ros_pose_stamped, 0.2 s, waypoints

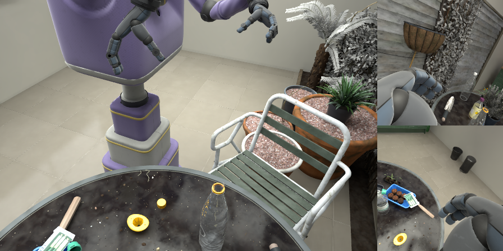R 328 -406 1247, 34 -8 -94, -87 -40 -28, 83, tips 17 -11 104, 26 92 107, 7 92 107. L 511 -22 1217, -23 -82 -52, -96 28 -2, 83, tips 17 11 104, 26 -92 107, 7 -92 107. Camera 651 -874 1515, -30 72 -63, 92 40 2
right_pose: {position: {x: 0.3276, y: -0.4063, z: 1.2466}, orientation: {x: -0.821, y: 0.542, z: -0.166, w: 0.061}}
right_gripper: {position: 0.0826}
right_thumb: {thumb_x: 0.0167, thumb_y: -0.0108, thumb_z: 0.1042}
right_index: {index_x: 0.0263, index_y: 0.0918, index_z: 0.1066}
right_middle: {middle_x: 0.0072, middle_y: 0.0918, middle_z: 0.1066}
left_pose: {position: {x: 0.5115, y: -0.0221, z: 1.2171}, orientation: {x: 0.519, y: -0.701, z: 0.298, w: 0.387}}
left_gripper: {position: 0.0826}
left_thumb: {thumb_x: 0.0167, thumb_y: 0.0108, thumb_z: 0.1042}
left_index: {index_x: 0.0263, index_y: -0.0918, index_z: 0.1066}
left_middle: {middle_x: 0.0072, middle_y: -0.0918, middle_z: 0.1066}

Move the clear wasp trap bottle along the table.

right_pose: {position: {x: 0.3262, y: -0.4011, z: 1.2389}, orientation: {x: -0.771, y: 0.619, z: -0.117, w: 0.091}}
left_pose: {position: {x: 0.5165, y: -0.0372, z: 1.2113}, orientation: {x: 0.508, y: -0.692, z: 0.311, w: 0.407}}
